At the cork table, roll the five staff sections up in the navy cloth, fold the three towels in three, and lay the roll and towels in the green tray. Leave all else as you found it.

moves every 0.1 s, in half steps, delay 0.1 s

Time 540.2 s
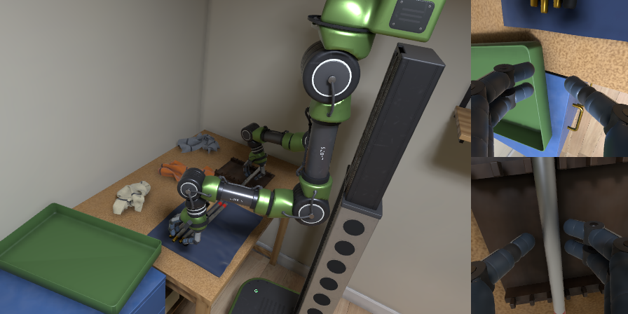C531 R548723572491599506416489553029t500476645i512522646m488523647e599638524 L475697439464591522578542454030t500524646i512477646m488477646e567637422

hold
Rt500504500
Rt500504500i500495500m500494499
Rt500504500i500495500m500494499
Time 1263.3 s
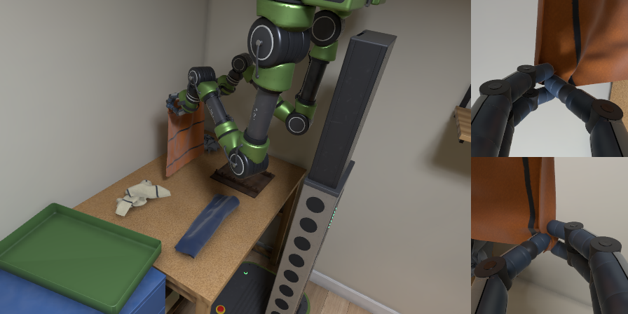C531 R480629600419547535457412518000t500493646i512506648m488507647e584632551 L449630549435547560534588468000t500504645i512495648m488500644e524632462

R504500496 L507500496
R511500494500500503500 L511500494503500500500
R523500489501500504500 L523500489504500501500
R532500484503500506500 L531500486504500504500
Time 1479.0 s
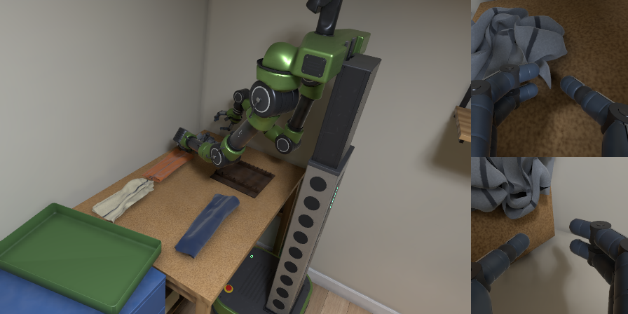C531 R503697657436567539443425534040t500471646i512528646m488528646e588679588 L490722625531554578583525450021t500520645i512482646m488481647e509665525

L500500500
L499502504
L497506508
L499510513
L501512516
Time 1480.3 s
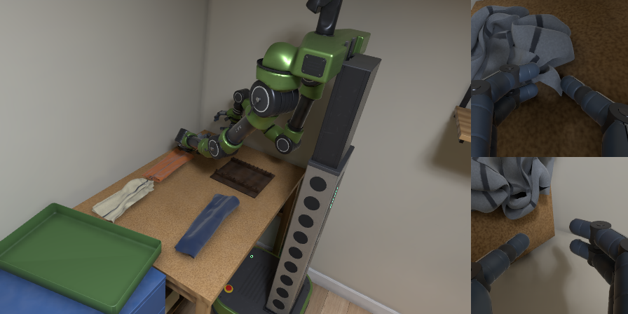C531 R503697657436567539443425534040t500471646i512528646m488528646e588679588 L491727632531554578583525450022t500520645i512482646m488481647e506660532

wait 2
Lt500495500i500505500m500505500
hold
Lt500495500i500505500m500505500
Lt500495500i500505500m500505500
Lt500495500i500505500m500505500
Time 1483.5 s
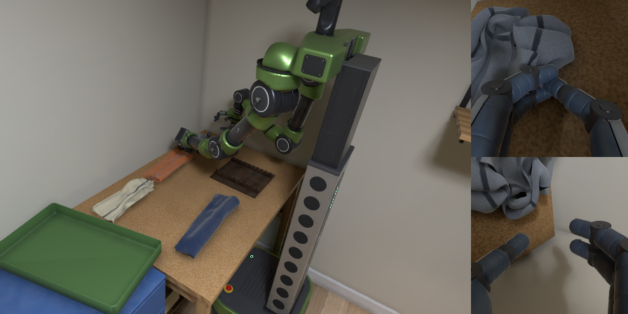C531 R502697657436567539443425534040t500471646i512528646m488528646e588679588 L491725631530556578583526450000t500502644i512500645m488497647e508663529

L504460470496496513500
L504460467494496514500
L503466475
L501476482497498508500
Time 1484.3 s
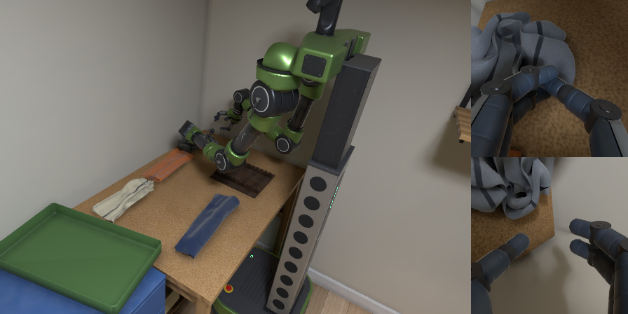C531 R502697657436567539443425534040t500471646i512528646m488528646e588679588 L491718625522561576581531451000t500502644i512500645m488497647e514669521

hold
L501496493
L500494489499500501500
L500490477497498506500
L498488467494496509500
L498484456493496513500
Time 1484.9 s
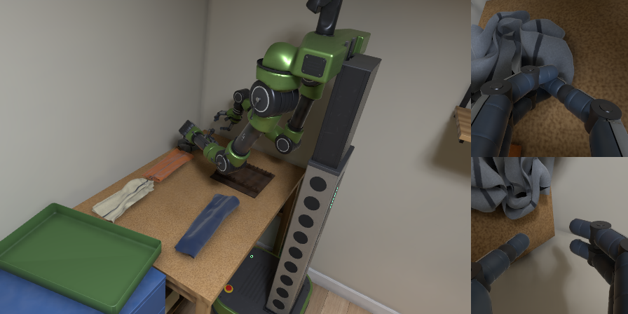C531 R502697657436567539443425534040t500471646i512528646m488528646e588679588 L491717623521562575581532451000t500502644i512500645m488497647e515670520

L498484451493496513500
L497482452493496513500
L498484456493496510500
L498488467494496509500
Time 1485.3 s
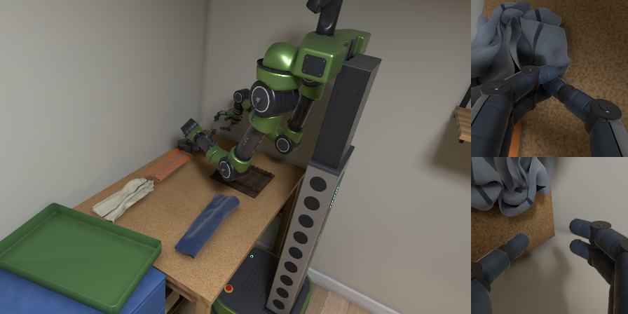C531 R503697657436567539443425534040t500471646i512528646m488528646e588679588 L490714615514567573580536452000t500502644i512500645m488497647e519673513

L498492476
L499496487499498504500
hold
hold
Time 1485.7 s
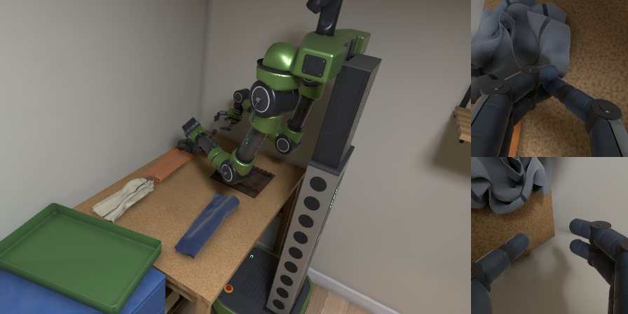C531 R502697657436567539443425534040t500471646i512528646m488528646e588679588 L490713611511569572579538452000t500502644i512500645m488497647e521674510

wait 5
R501500496 L500498494
R501502493499500499500 L499498487499500501500
R501504484 L494500477497498503500
R501506479497500497500 L491502469496498504500
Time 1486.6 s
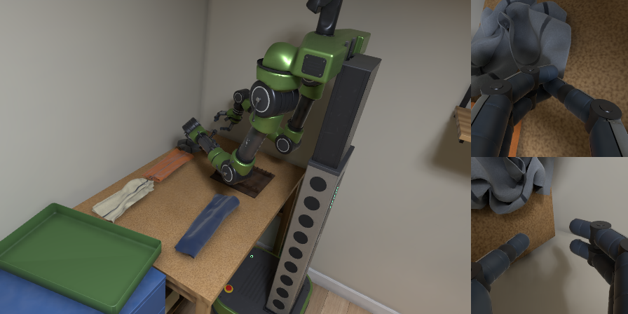C531 R503697657436567538443426535040t500471646i512528646m488528646e588679588 L490713611510569572579538452000t500502644i512500645m488497647e521674510

R501508473497500494500 L488502460494496506500
R501510470497500494500 L486500455492496506500
R501512467497500494500 L484502451490496507500
R501512467 L486502449490494507500
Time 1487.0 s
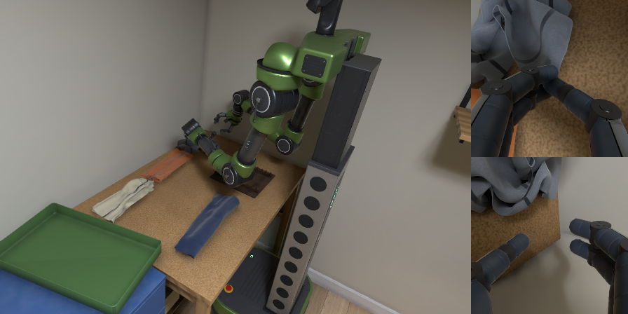C531 R503699652438569537441428536040t500471646i512528646m488528646e589679586 L487714603507572569579538452000t500502644i512500645m488497647e523676506

R501512467499500496500 L486502449494494509500
R501514467 L486502449496492510500
R501514467 L486502449496492510500
R501512467499500499500 L486502449496492510500
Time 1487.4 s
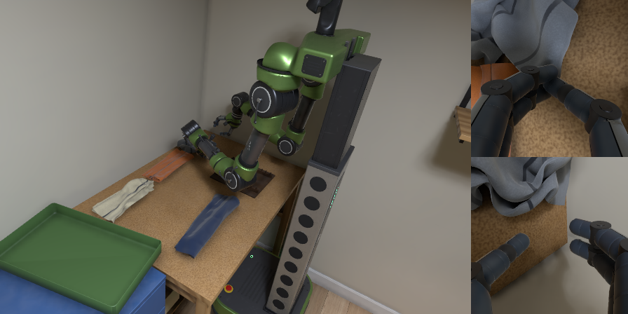C531 R503701648440571537439430537040t500471646i512528646m488528646e590679585 L485714596501575567579540453000t500502644i512500645m488498647e525677502

R501512467497500497500 L484502451497492511500
R501512467 L484504451497492511500
R503512469 L486504455497492511500
R501510473499500499500 L488502458497492508500
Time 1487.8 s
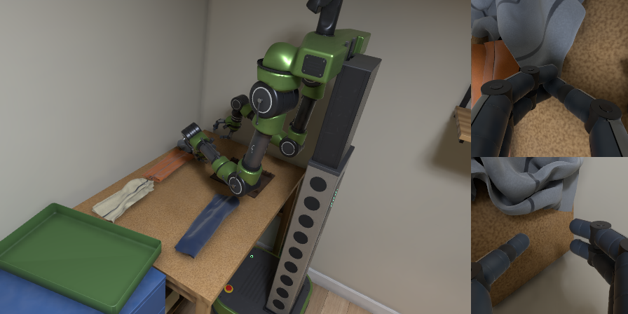C531 R503704641441572536438431537040t500471646i512528646m488528646e593679582 L481715586492576565578545457000t500502644i512500645m488498646e530678495

R503508480 L491500469497494506500
R503506486 L494500477499496504500
hold
R501500496
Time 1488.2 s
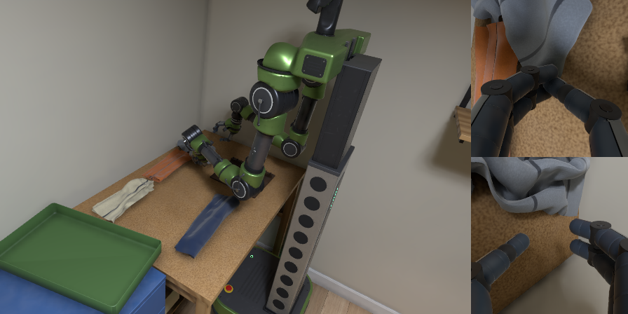C531 R503705638442573536438431538040t500471646i512528646m488528646e594679582 L479715582488576564578547459000t500502644i512500645m488498646e532679493

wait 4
L504500499
hold
hold
hold
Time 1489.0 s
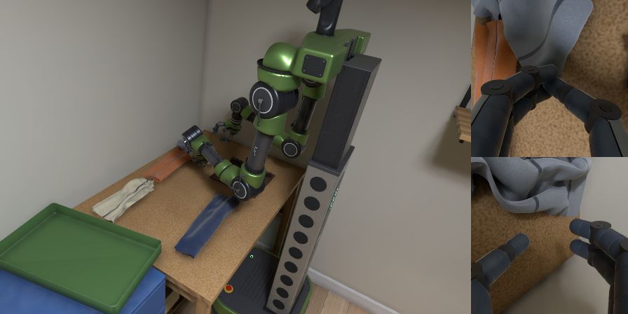C531 R503705638441573536438432538040t500471646i512528646m488528646e594679581 L480715581487576564578547459000t500502644i512500645m488498646e533679492

hold
R501496499 L501494499
R501484499e497486503 L501484499e499486501
R501468499e497470503 L500468500e499468501
R501450499e497454503 L500450500e497454503
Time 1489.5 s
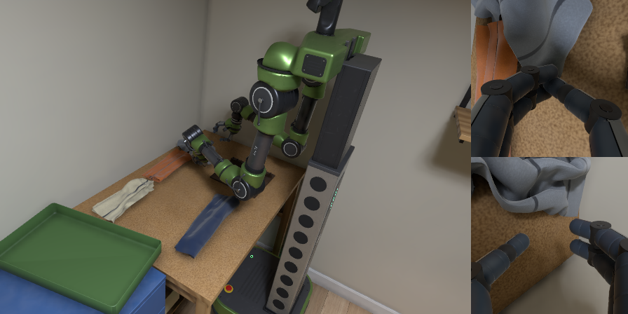C531 R503704638442573536438432538040t500471646i512528646m488528646e594679581 L480714581488576563578547459000t500502644i512500645m488498646e533679492

R501438499e494448503 L501438499e497448503
R501436499e494448503 L501436499e497448503
R501440499e494448503 L501442499e499448501
R501448499e499448501 L501448499e499448501
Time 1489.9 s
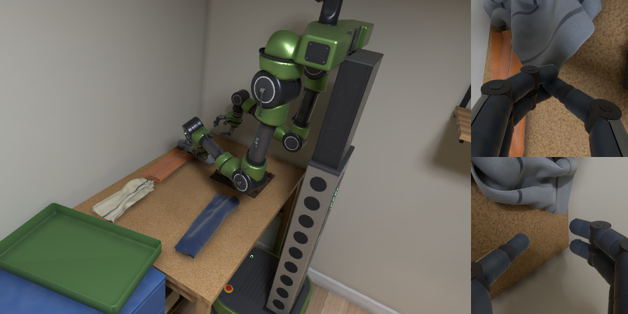C531 R503694638441573536438432538040t500471646i512528646m488528646e594671582 L480704581487576564578547459000t500502644i512500645m488498646e532670493

R501448499e499448501 L501448499e499448501
R501448499e499448501 L501448499e499448501
R501448499e499448501 L501448499e499448501
R501448499e499448501 L501448499e499448501
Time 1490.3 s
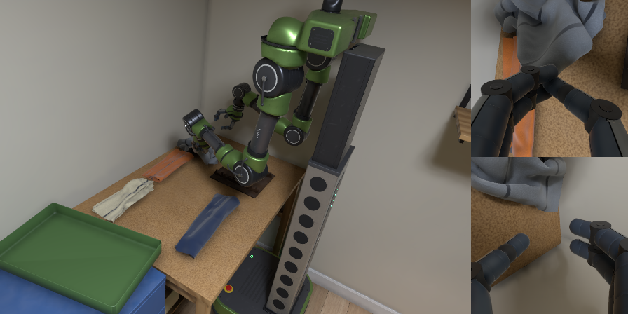C531 R503684638442573536438432538040t500471646i512528646m488528646e594660582 L479694581487576563578547459000t500502644i512500645m488498646e532659493

R501454499e500448500 L501454499e500448500
R501468499e501454499 L501468499e501454499
hold
L503494497
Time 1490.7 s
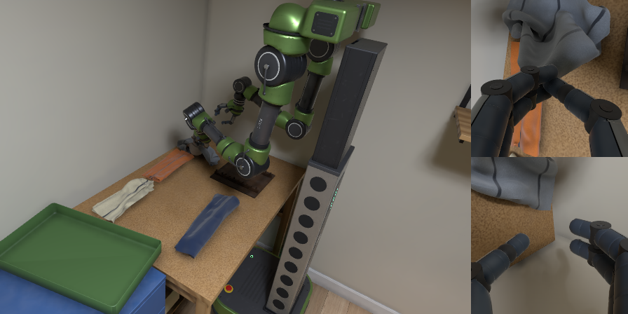C531 R503678638442573536438432538040t500471646i512528646m488528646e594653582 L479688581488576563578547459000t500502644i512500645m488498646e532653493

hold
hold
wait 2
L499498501 B499500500
L494498503 B497500500
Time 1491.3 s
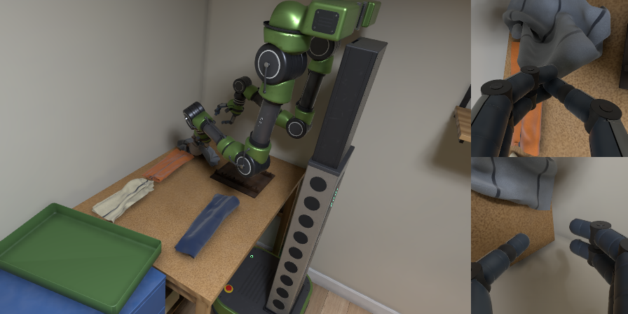C531 R503678638441573536438432538040t500471646i512528646m488528646e594652581 L480688581487576563578547459000t500502644i512500645m488498646e533651492

L490498504 B495500500
L489498506 B492500500
L484498510 B490500500
L479496513 B488500500
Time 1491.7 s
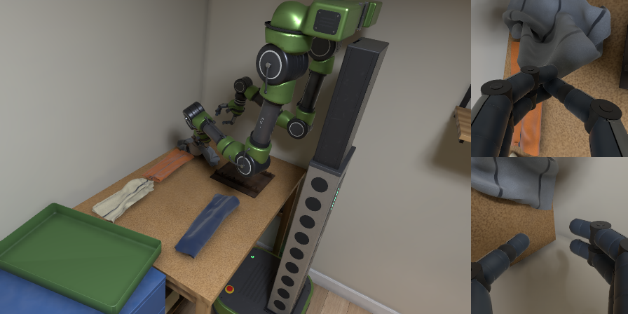C531 R504678637442573536438432538040t500471646i512528646m488528646e596652580 L480688581488576563578547459000t500502644i512500645m488498646e533651492

L475496514 B487500500
L472498514 B486499501
L469498517 B485499501
L468500519 B485500500
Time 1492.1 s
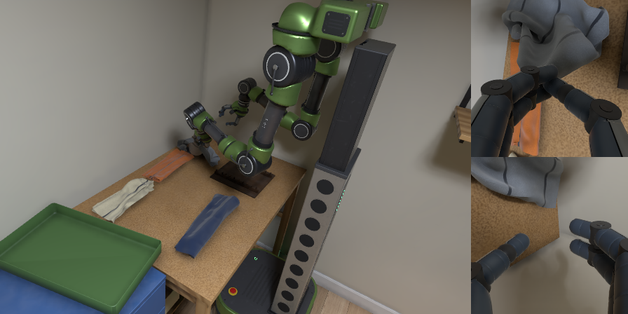C531 R510678634441573535438432538040t500471646i512528646m488528646e602652577 L480688581488576564578547459000t500502644i512500645m488498646e535650493

L469498520 B484500500
L469498517 B484500500
L469498517 B484500501
L472498517 B486500500
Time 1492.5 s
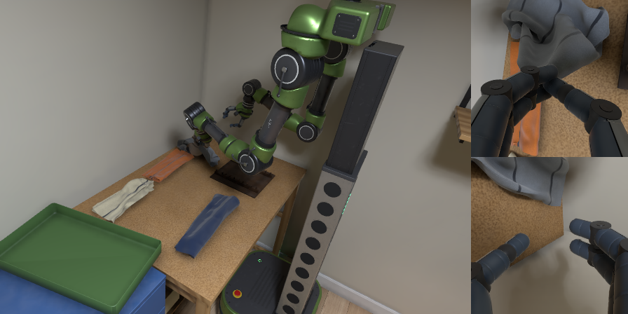C531 R515678630441573535438432538040t500471646i512528646m488528646e608652573 L480688581487576564578547459000t500502644i512500645m488498646e536649494

L472498517 B487500500
L473498516 B488500500
L476498513 B489500501
L483498509 B491500500
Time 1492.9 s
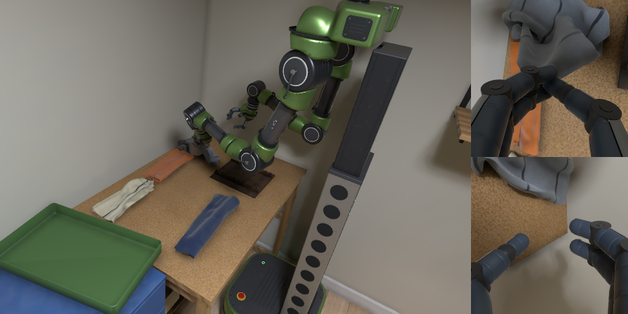C531 R520678628441573535438432538040t500471646i512528646m488528646e611652571 L480688581487576563578547459000t500502644i512500645m488498646e536648494

L487498507 B494500500
B496500500
L494500503
hold
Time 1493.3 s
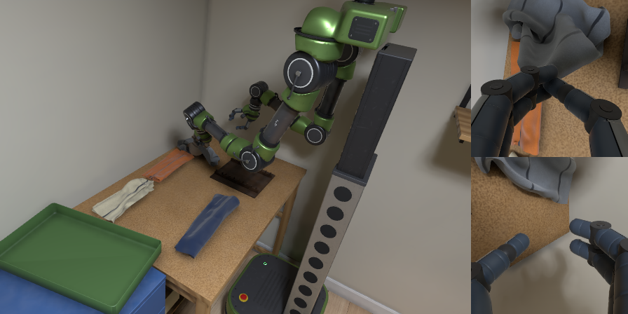C531 R522678626441573535438431538040t500471646i512528646m488528646e614652570 L480688581487576564578547459000t500502644i512500645m488498646e536647495

hold
hold
hold
hold
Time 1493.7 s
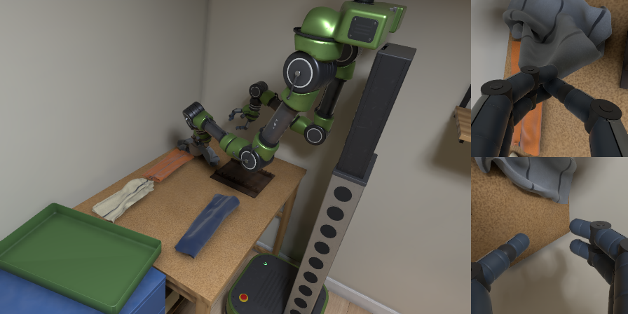C531 R522678626441573535438432538040t500471646i512528646m488528646e614652570 L479688581487576563578547459000t500502644i512500645m488498646e536647495

R504500499499502501500 L504494501
R506502500497506503500 L506490506
R511504503492510506500 L509482511501502501500
R517508503487516510500 L514474517503504503500
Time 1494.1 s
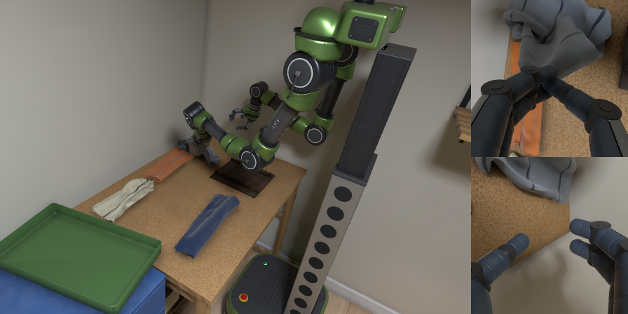C531 R522678626441573536438431539040t500471646i512528646m488528646e614652569 L480687581487576563578547459000t500502644i512500645m488498646e536646495

R523510503485520513500 L520466523506504503500
R524512501480524514500 L523460525506504503500
R525514500480526514500 L523460528506504503500
R524514498479526516500 L524460530506506503500
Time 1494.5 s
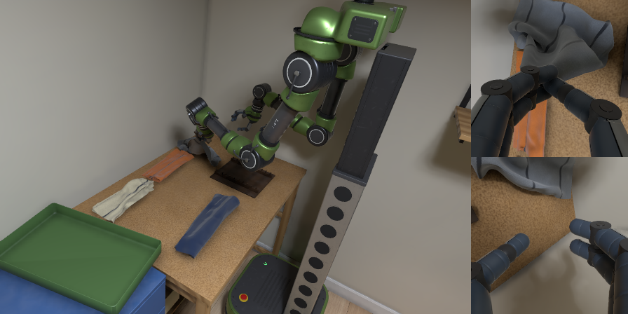C531 R525680627441572536448432551040t500471646i512528646m488528646e617652568 L482683585487575565577549459000t500502644i512500645m488498647e537646496

R521516498479526516500 L523460531506506503500
R520516497479526516500 L524462530506506503500
R518516496479526516500 L524462530506504503500
R520516494479526516500 L524464530506504503500
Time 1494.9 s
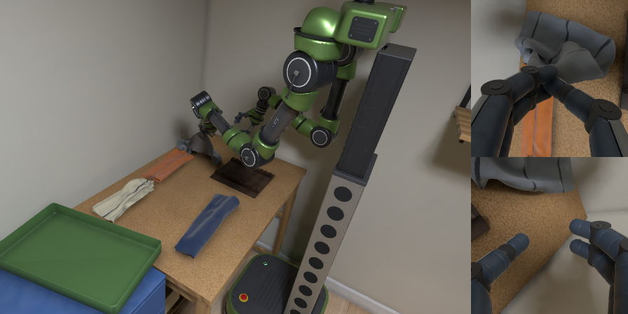C531 R529683627440571536463435567040t500471646i512528646m488528646e621652565 L486676591488572568574552458000t500502644i512500645m488498647e536646498

R518516493479526516500 L524464530506506503500
R518516493479526516500 L523464531506506503500
R517518491479526516500 L523466531506506503500
R516518493479526516500 L523468531506504503500
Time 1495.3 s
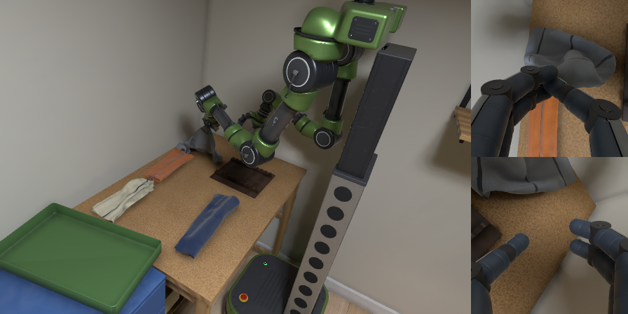C531 R532686626439570536482443580040t500471646i512528646m488528646e625651560 L490669597489570571572555457000t500502644i512500645m488498647e536645501

R514518491480526514500 L526470531507504504500
R513518490480526514500 L524470530510504504500
R511518486477526514500 L524470530510506504500
R510518484477526514500 L524470530510506504500
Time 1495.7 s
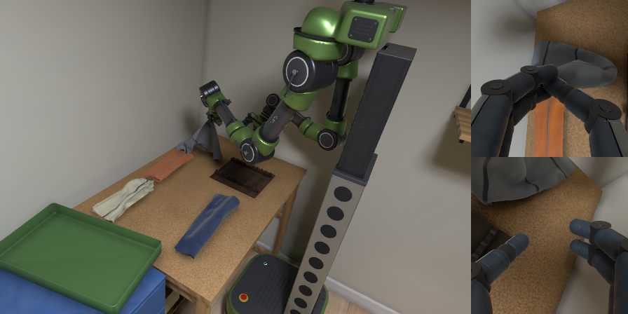C531 R534689625439570537498451587040t500471646i512528646m488528646e627651557 L494665602490567573570557458000t500502644i512500645m488497647e537644503

R510518482477526514500 L526470531508504503500
R508520480477526514500 L526472531508504503500
R507520479477526514500 L526474531508504503500
R506520477477526514500 L524476530510506504500
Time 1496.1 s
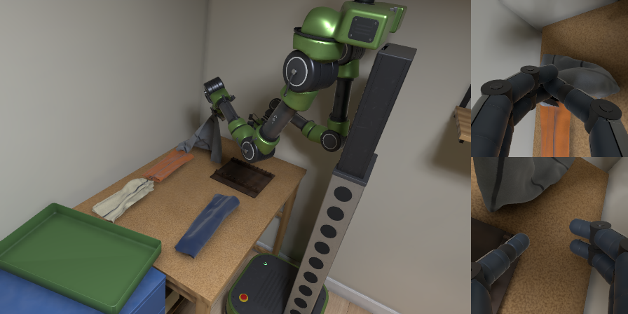C531 R535693622439569537516464592040t500471646i512528646m488528646e630650553 L498660608490563577568561459000t500502644i512500645m488497647e537644505

R504520476477526514500 L526476531510506504500
R503520475477524514500 L523476531510504504500
R501518473479522513500 L521478530508504503500
R501516476483520511500 L520482525507504501500
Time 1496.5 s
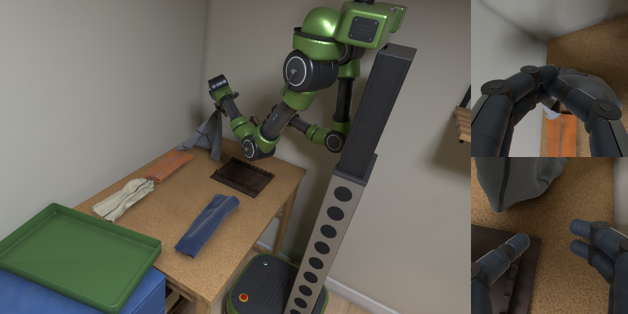C531 R536696619439570537533479592040t500471646i512528646m488528646e633648549 L502656614491558581565565460000t500502644i512500645m488497647e538643507

R501512482486516509500 L516486518
R500508489492510506500 L511490511504502501500
R500504492496506504500
hold
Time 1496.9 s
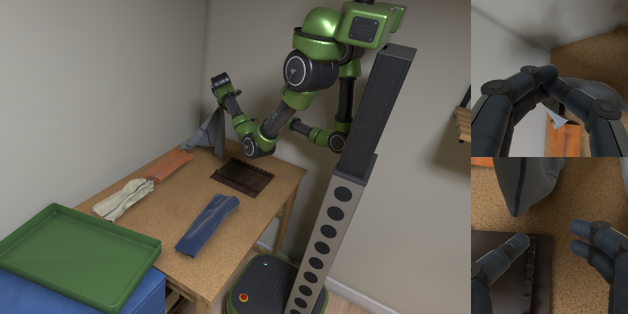C531 R536699616439570537543490590040t500471646i512528646m488528646e636647547 L505653618492555583564567461000t500502644i512500645m488497647e538642509

hold
R501498499
hold
L501500499
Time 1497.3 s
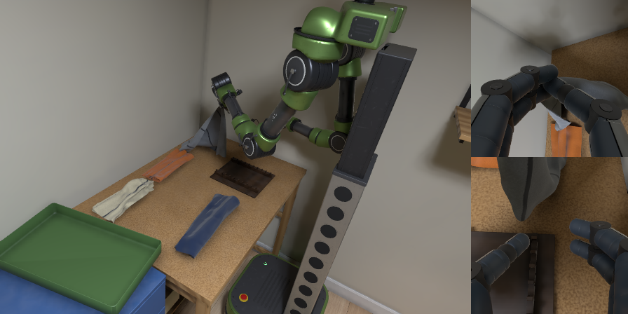C531 R536699615439569538544490589040t500471646i512528646m488528646e636647547 L505653618492555583563567461000t500502644i512500645m488497647e538642509

hold
hold
hold
hold
